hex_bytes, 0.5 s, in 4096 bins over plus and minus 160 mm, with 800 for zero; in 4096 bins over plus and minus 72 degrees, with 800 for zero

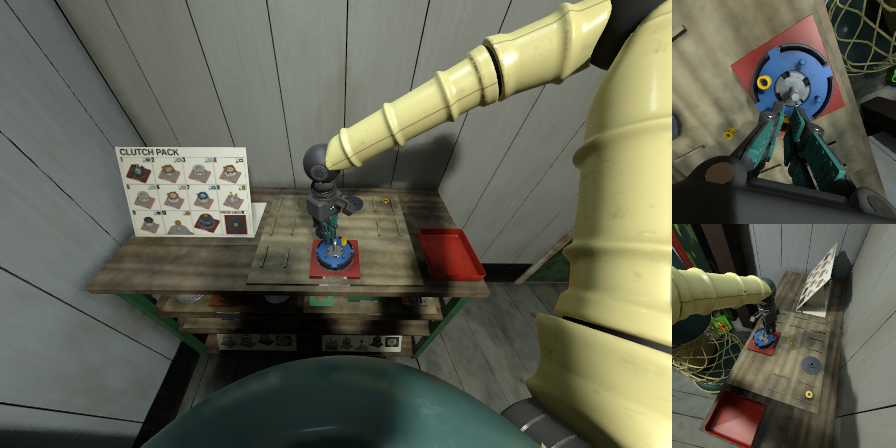R -30 489 452, 0 100 0, -71 0 -70, 12. Base. Head -5 45. Camera 1395, 0 71 71, 100 0 0

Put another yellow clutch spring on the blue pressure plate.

8067FB8D2800800800EDC800800800800800
